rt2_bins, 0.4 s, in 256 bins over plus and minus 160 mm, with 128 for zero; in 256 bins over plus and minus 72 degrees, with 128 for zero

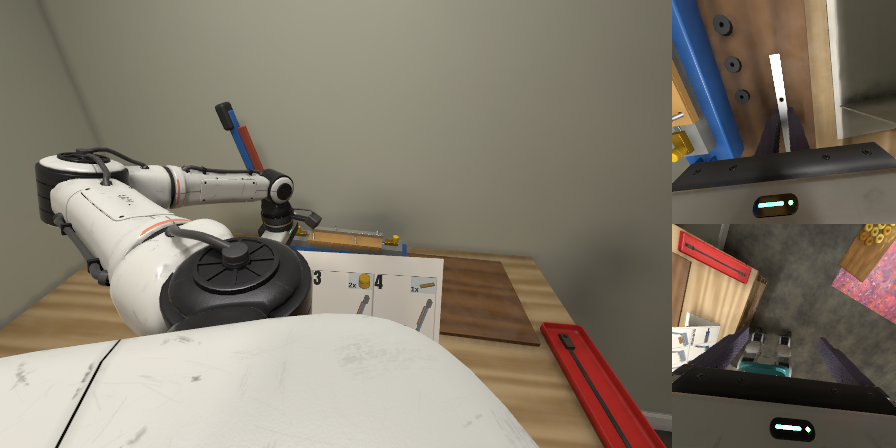R 434 -72 460, 0 0 -100, 0 -100 0, 128. L 63 655 51, 0 0 -100, -35 -94 0, 14. Base. Head 80 32. Camera 86 88 567, 15 83 -53, 98 -18 0

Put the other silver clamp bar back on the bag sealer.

0 128 128 128 128 128 128 0 186 155 171 128 128 128 255 128 128 128 128 128
